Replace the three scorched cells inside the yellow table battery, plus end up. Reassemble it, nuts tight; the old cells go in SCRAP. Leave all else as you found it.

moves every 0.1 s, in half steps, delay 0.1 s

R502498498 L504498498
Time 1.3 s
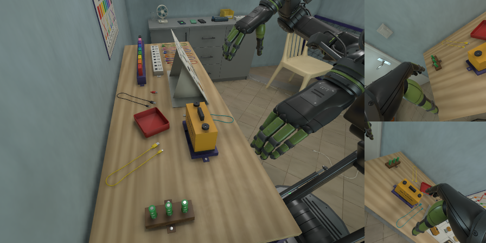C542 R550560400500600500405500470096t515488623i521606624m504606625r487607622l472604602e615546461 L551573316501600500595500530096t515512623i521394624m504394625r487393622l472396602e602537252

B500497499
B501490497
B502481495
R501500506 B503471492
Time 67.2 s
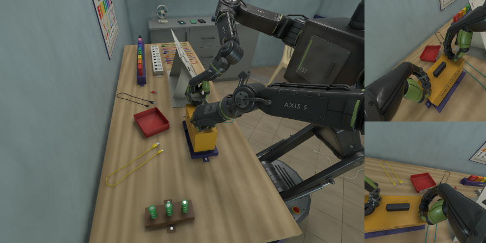C542 R513608398496596472401501517020t516529624i523564625m506564624r490541563l478540557e549540479 L519608364507596528597500476018t515469624i523436625m506435625r490460560l479460555e589538291

R498498502498414502500t500514496i499493498m500495499r500501499 L504498500500450500500t501487496r500499497l500499498
R498498500498426500500t500515496i499492498m500494499r500501499l501501499e516490527 L504498500500452500500t501486496l500499498e487494515
R498498498498436500500t500515496i499491498m500493498r500501499 L504498500502448500500t501485495i499506498m500509496l500499498
R498496498496442502500t500516495r500500499 L504496500502442500500t501481494i498508498m500511496r499499499
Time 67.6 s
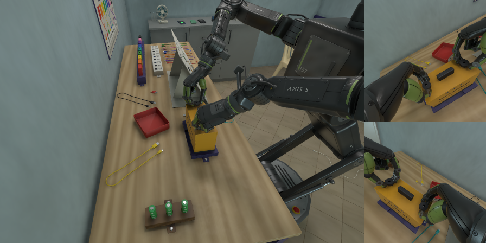C542 R513608398515596475412501452019t516530624i524564625m507564625r490541561l479540555e554539491 L519608364495596529599500517018t515469624i524437624m506435625r491459557l478459552e587534295

R498496500496448500500t500518494i499491497m499492497r500500499l500500499 L504496500500436500500e467494539
R498496500498454500500t500519494i499490497r500500498 L504498502500428500500r499499499
R500498500498462502500t500521493i498489496m499490496l500500498 L504496502500444500500i499508498r500499499
R500498500498472502500t501522492i498488496r499501498
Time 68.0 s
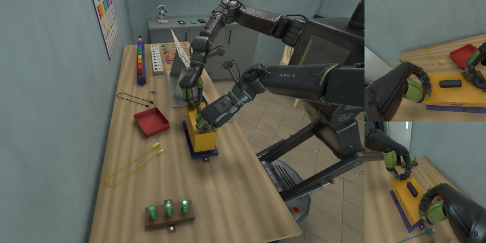C542 R512608398522596480431501427019t516530624i524564625m506564624r490541560l479540554e553544492 L519608364483596524583501556018t515469624i523437625m506435625r490458556l478459551e581534302

R502498500500484500500t501523492m500489496l500501498 L504498498500494500500t502483495i499507498
Rt501524492i498487496r500501498 Lt502484495i499506498m499510496
Rt501524491m500488495 Lt502482494i499507498
Rt500523492m500489496r500501498l500500499 Lt501481494m500511496
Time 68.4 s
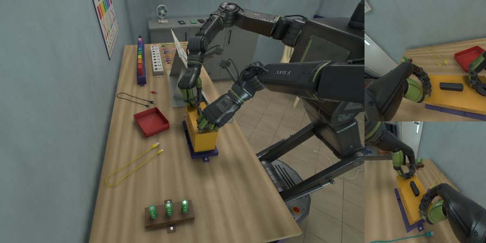C542 R512608398524595482439500421018t516531624i524564625m506564625r490542558l478541552e552548492 L519608364481595523579501561018t516469624i524437625m506436625r490457556l478459551e579534304

Rt500520493i498489496m500490496 Lt501482494m500510496
Rt500509498i499495499m500495499r500500499 Lt500492498i499503499m500504499
Rt500499500i500501500m499500500r500499501l500500501 L502498500t500501500i500499500m499500500
R502498500t500498500i500503500m500502500 Lt500503500i500497500m499497500
R502498500t500496500i500504500m500504500r500500501 Lt500504500i500496500m500495500
Rt500494500i500505500m500506500r500500502l501499502 Lt500505500i500495500m500495500r500502502l500501502
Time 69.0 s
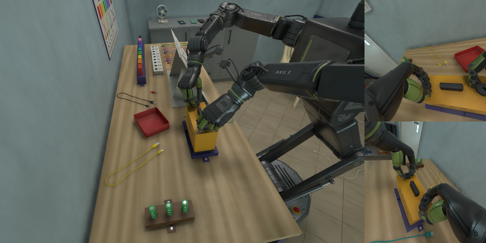C542 R512608398524595482439500421022t516529624i524566625m506566625r490542557l478541552e552548492 L519608364482596523579501561022t516472624i524435625m506434625r490457556l478459551e579534304

Rm500506500r500499504l501498503 Lr500502506l500502505
Rt499497500i500502500l500499502 Lr500500505l500501504
Rm500503501r500500504l500500502 Li500499500m501500500r500500503
R502498500500506502500m500500501l500500502 L502496500500514500500r500500502l501500502e507496493
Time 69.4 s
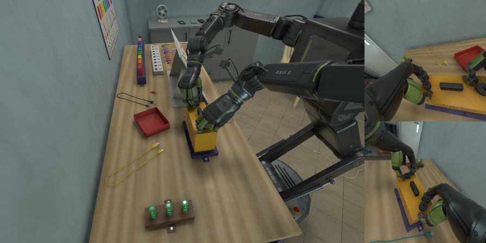C542 R512608398524595482439500421033t516523624i524570625m506572625r490541561l478540555e552548492 L519608364482596523579501561031t515476624i524431625m506429625r490459561l478460555e579534304

R502498500500512500500r500500502 L502496498500532500500r500500502
R504498500500522500500r500500502l500500502e504472498 L500496496500548500500r500500502
R504498500502534500500 L500498496500560500500r500500502l500500502
R506498499502542500500r500499501l501500502 L498498498500564500500r500500502e531504463
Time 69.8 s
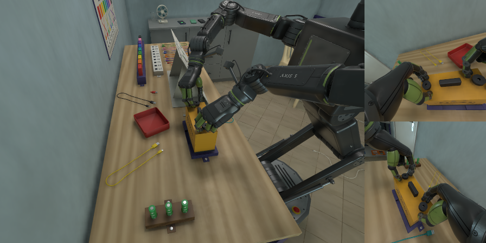C542 R512608398522595480432500427034t515523624i524570625m507572626r490541564l478540557e553545493 L519608364488596526590500543031t515476624i524430625m507429625r490459563l479460557e583534300

R506500501502550498500r500499501e504478496 L500498498500562500500r500500502l500500502
R506500501502558498500e498508502 L500498500500558500500
R504500504502568498500m499500500e491520495 L498498500500556500500r500501501
R504500504502576498500 L498496502500552502500
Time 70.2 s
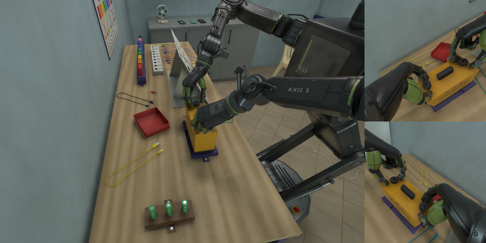C542 R513608398513596474411501455033t515523624i524570625m507572626r490541565l479540559e554540492 L519608364501596529600499499031t515476624i524430625m507430625r490459565l478460559e588534294

R504500500504584500500 L498496500498548502500
R506500497508590499500 L500496500496544502500
R506500495512596497500e466486393 L502498502492538505500
R506500495515592493500 L504500504487530507500
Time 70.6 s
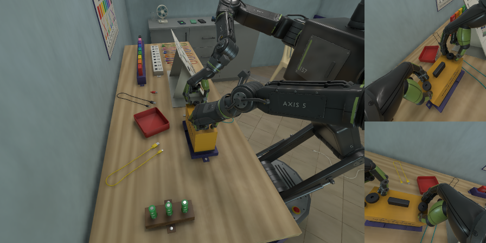C542 R512607398496596472401500514033t515523624i524570625m506572625r490540566l479540559e550541482 L518607364510596526593500464031t515476624i524430625m507430625r490460566l479460559e588537292

R505498493517578488500m501500500e482490387 L504498504485522507500
R506498495515560489500m501499500e492488410 L503498506487514507500
R506498499509530493500 L502496504492506505500
R504498502m500499500
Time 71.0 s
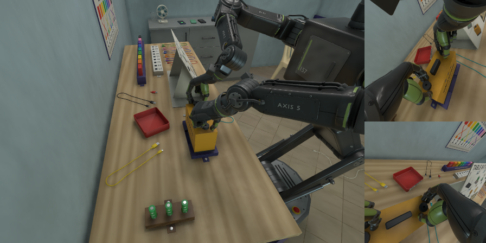C542 R512607397489598487425500566033t515523624i524570625m506572625r490540566l479540559e545538461 L518608364509598515586500448031t515476624i524430625m507430625r490460566l479460559e587538293

hold
hold
Rt500505500i500495500m500495500 Lt500495500i500504500m500505500
L502498500
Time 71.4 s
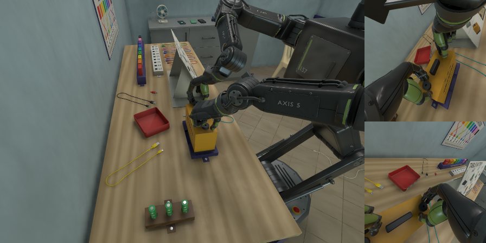C542 R513607398489599489427500569032t515523624i524570625m506570625r490540566l479540559e545538459 L518608364508599514585500448031t515476624i524430625m507430625r490460566l479460559e587537293

Rt500505500i500494500m500495500 Li500504500m500505500
R502498502500498500500t500504500i500496500m500496500 Lt499496500i500504500m500504500
R502498502500496500500t501510497i499495498m500495498 Lt501487496i499505498m499507497r500500499l500500499
R502498502500494500500t502522492i498489496m499490495r500500497l500500498 Lt502477492i498509497m499511495r500500497l500500497
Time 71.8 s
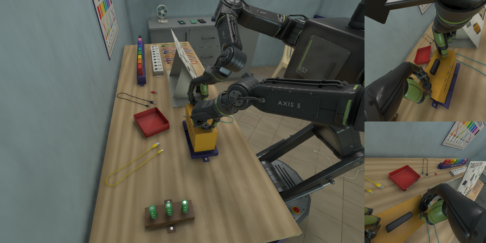C542 R513607398489599489427500568022t515528625i524565626m506565626r490540566l479540559e545538459 L518608364508599514585500448022t515472624i524435625m507434626r490460566l479460559e587537293

R502498502500484500500t503527489i498487495m499487494 Lt502483494i499506498m499508496l501500497
R500496502498472502500t502524491i498488496m499488495r500500497l501500497 Lt502482494i499507498m500509496r500500497
R500496504498454502500t501524491i498487496r500500497e506494546 Lt502480493i499509497m500510496r500500497l501499498
R500496504498438500500t501523491l501501498 Lt502481493r500500497l500500498
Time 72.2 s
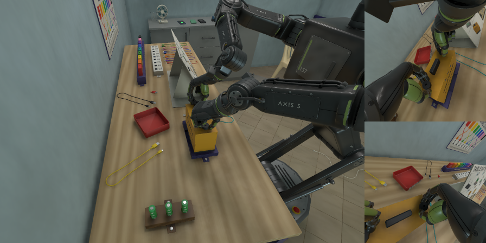C542 R513608397491599488419500559018t516531624i524563625m506564625r490540563l479540557e546538462 L519608364508599514585500448019t515469624i523435625m506436625r490460563l479460556e587537293

R500496504498430500500t501521493i499489497m500489496r500500497l500500498e514496569 Lt502482494i499508498r500500497l500500498
R500496504498426502500t500519494i499490497m500490497l500500498 Lm500509496r500500497l500500498
R500496502498422502500t500518494i499491497m500491497r500501497l500500498 Lt501483494m500508497l500499498
R500496502498420500500t499516495i499492498m500492497l500501498e518514567 L502498502500498500500t501484495i499507498r500499498l500499498
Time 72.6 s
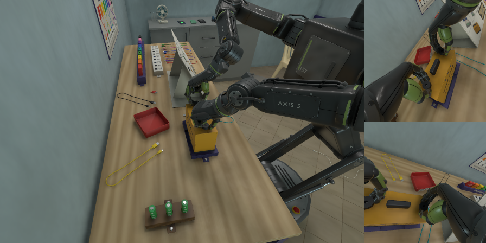C542 R513608398498599485401500514018t516530624i524563625m506564625r490540559l479540554e548537476 L519608364508599514585500448018t515469624i524436625m506436625r490460559l479460554e587538293

R500496502496420500500t499513496i499493498m500493497r500501498l500501498 L502498502500496500500t501485495l500499498
R500496500496422500500t500512496m500493497r499501498e516510543 L502498502500492500500i499506498m500507497r500499499
R500498500498428500500t501511497i499494498m500493497l500501499 L502498502500484500500t501486495r499499499l500499499
R500498500498434502500r499501499 L502496500500474500500
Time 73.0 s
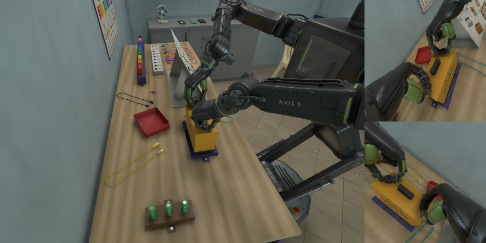C542 R513608398507599487410501456019t514530624i524563625m506565625r490542557l479541552e552539488 L518608364508599514587500451019t515470624i524436625m506436625r490459557l478459551e587537293

R500496500496446502500t501513497i498493498m500492497r500501499 L504498500498460500500t502484495r500499499e498492504
R500498500496458500500t502515496m500492497 L504498500498448500500t503482495i499507498m499509497r500498499e494512501
R502498500498472500500 L504496500500438500500t503482494
L504496500500428500500t503481494i498509498m499511496
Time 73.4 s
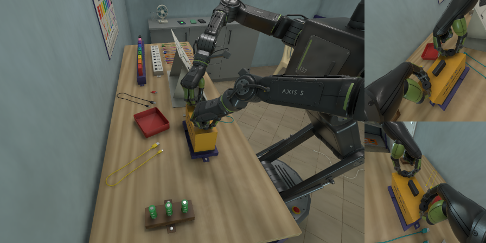C542 R512608398512599490435500424019t514530624i523563625m506564625r490543556l478542551e553543491 L519608364504599515597500476019t515469623i524436624m506435625r490458556l478458551e587535294

Rt501514496 L502496502500422500500t502480493i498510497
L502498502500420500500t502481494
L504498502500420500500t501479493i498511497e459490560
Rt501513496 L504500502500422500500t501477492m500511496
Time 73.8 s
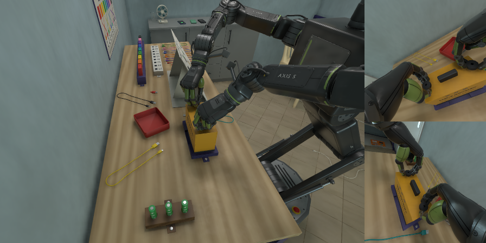C542 R513608398513599490439500421019t514530624i523563625m506564625r490543556l478542551e552545491 L519607364494599514593500538018t516469624i524436625m506436625r490457556l478458551e579533305

L502498502500424500500i498512497m500512496e462494566
Rm500493497 L504500502500430500500t501478493i499511497m500511496
L504498502500438500500t501480494
L504500502500450498500t500483494i499509497m500509496
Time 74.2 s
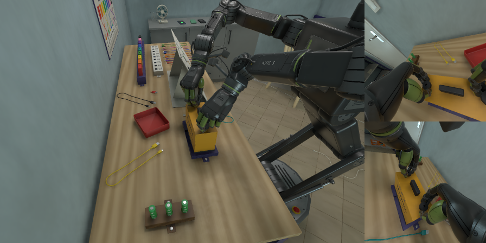C542 R513608398513599490439500421019t514530624i523563625m506564625r490543556l478542551e552545491 L519607364487599509560501580018t516469624i524436625m506436625r490457556l478458551e572533317

L502498500500468498500t500486496i499507498m500508497e487502531
L502498500t499491497i499504498m501505498
L502498500500498500500t499493498i499503499m501504498
Lt499494498
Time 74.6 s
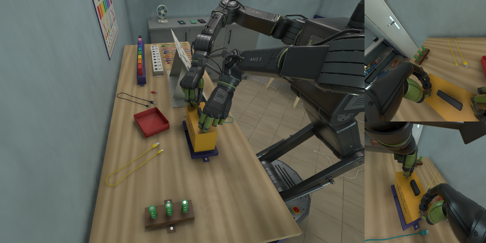C542 R512608398513599490439500421019t514530624i523564625m507565625r490543556l478542551e552545491 L518607364486599506543500590019t516470624i524436625m506436625r490457556l478458551e570534321

Lt500491498i499504499m500505498
R502496500 L502496500t501488497i499505499m500506498
R502494500 L502494500t501487497i499506499m500507498
R502490500 L504490500i499506498
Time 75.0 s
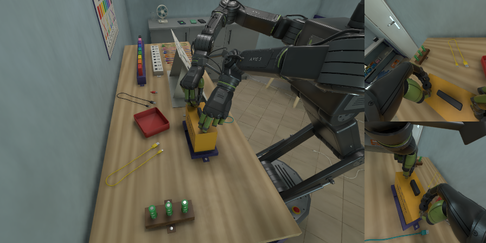C542 R513608398513599490439500421019t514530624i523564625m507565625r490543556l478542551e552545491 L518607364486599506543500590019t515470624i524436625m507435625r490457556l478458551e570534321

R502488500t502514496m499492497 L504488500
R502488500 L502488498t501489497
R502488498 L502488498t501490498i499505499m499506498
R504490498 L502490500
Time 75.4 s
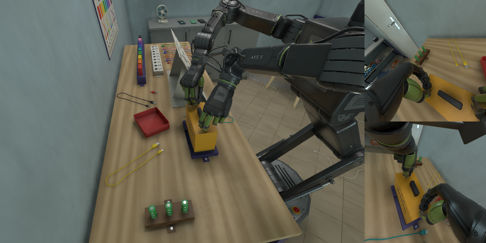C542 R512606398513599490439500421019t515530624i523563625m506564625r490543556l478542551e553544491 L519606364486599507543500590019t515470624i524436625m507435626r490457556l478458551e571533321

Lt501490497
Lt501491497i499504499m500505498
L502498498t500493498m500504498
hold
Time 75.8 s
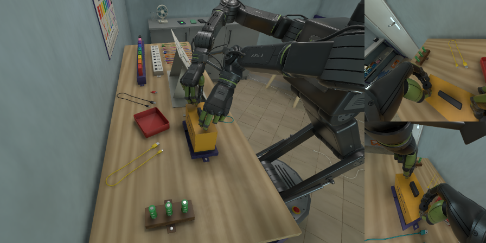C542 R513605398513599490439500421019t515530624i523563625m506564625r490543556l478542551e553544491 L518605365486599506543500590019t515470624i523436625m506436626r490457556l478458551e571532321

Lt500491498
Lt500490497m500505498
L504498496t500489497i499505498
Lm500506498
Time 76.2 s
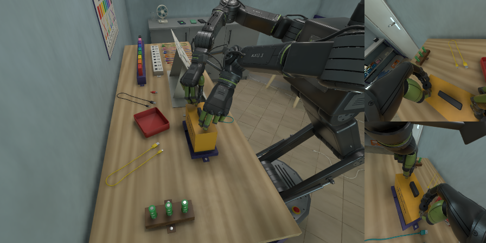C542 R513605398513599490439500421019t515530624i523563625m506564625r490543556l478542551e553544491 L518605364486599506543500590020t515470624i523436625m506436625r490457556l478458551e571532321

Lt501489497
Lt501488497i499506499
R502498498 Lt501487496m500507497
R504494498t500514496 L502494500i499507498
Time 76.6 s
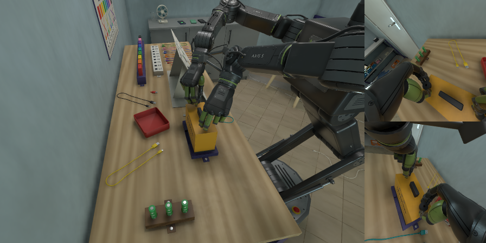C542 R513605398513599490439500421019t515530624i523563625m506564625r490543556l478542551e553544491 L519605364486599506543500590019t515470624i523436625m506436625r490457556l478458551e571532320

R506482497 L506484497500504500500m500507498
R516466497500502500500e506476499 L510476497500510500500t501488497i499506498
R540452494500506500500 L519480492500520502500m500506498
R567450490502512500500 L531486487500534502500
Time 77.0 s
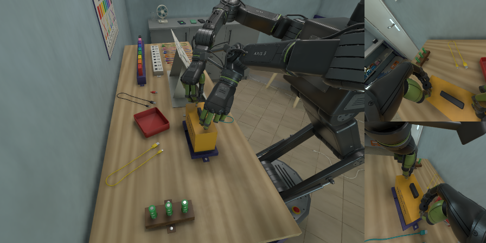C542 R515600398513599490438500422019t514530624i523563625m506564625r490543556l478542551e554539492 L520602364487599507548500588019t515470624i523436625m506436625r490457556l478458551e573530317

R589472486502516500500 L541494482500546500500e537488438
R599502485502518500500 L547504482500554500500t500488497e542494432
R593546487502518500500 L548514480500558500500t500489497e547506425
R577582489502514498500 L548520480500560500500t501487496e551516425
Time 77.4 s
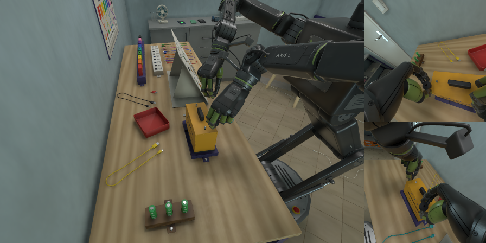C542 R531596396511599489430500428019t514530624i523563625m506564625r490543556l478542551e557532493 L527601361489599511572501570019t515470624i523436625m506436625r490457556l478458551e579528307

R555606491500510498500 L547524482500560500500t501486495i499506498m500507497
R536616495500508498500 L547528482500560500500t501484495i499507498
R522612498 L547536482500558500500t501487496
R512596501500502500500 L549540484500558500500i499506499m500506498e563532438
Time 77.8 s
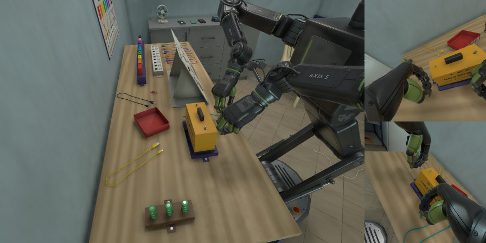C542 R543617394511599488425501434019t514530624i523563625m506564625r490543556l478542551e551543488 L537607357495599514595501531019t515470624i523436625m506436625r490457556l478458551e591533291

R506572501500502502500 L549548484500558500500t501485496i499508498m500508497e561542444
R504550502 L547556484500558500500t501483495m500509497e560558448
R502534502 L543574484500554498500t501481494i499510497e550574457
R500522500 L535582485500544500500t501483494i499509497
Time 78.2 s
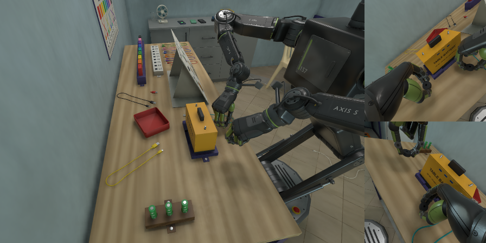C542 R545635393510599488424500435019t514530624i523563625m506564625r490543556l478542551e549558486 L549619353502599515599500483018t515470624i523436625m506436625r490457556l478458551e606547277

L523572492500526500500t501484495i499508497
R500500502 L512556497500512500500t501486496m500508497
L504538502t501489497i499506498m500506497
L500524502t500491498i499504499m500505498
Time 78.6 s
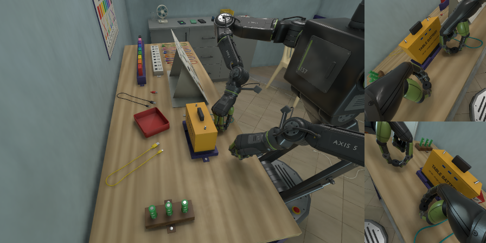C542 R545637393510599488424500435019t514530624i523563625m506564625r490543556l478542551e549559486 L553633351505599515594500467018t515470624i524436625m506436626r490457556l478458551e608554275

hold
Lt501489497i499505499
L502498500t501488497
Lm500506498
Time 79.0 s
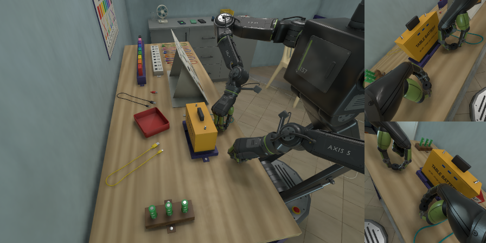C542 R545637393510599488424500435019t514530624i523563625m506564625r490543556l478542551e549559486 L553636351505599515594500466019t515470624i524436625m506436625r490457556l478458551e607556275

hold
L502498502
L500498504t501490497m500505498
R500498502
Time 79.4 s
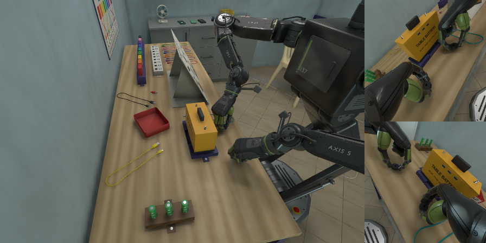C542 R545637393510599488424500435019t514530624i523563625m506564625r490543556l478542551e549559486 L553636351505599515594500466019t515470624i524436625m506436625r490457556l478458551e607556275

hold
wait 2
R502502502 L502500502
R502506502 L502504502
R502508502 L500508502
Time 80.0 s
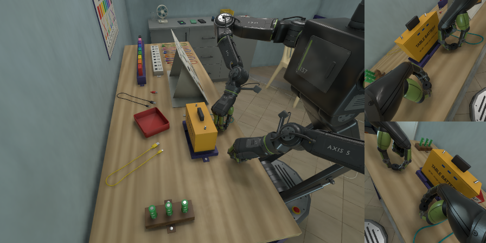C542 R544637394510599488424500435019t514530624i523563625m506564625r490543556l478542551e549559486 L553637352505599515594500467019t515470624i524436625m506436625r490457556l478458551e607556276

R502508502 L500508502
R502498502 L502498502
hold
hold
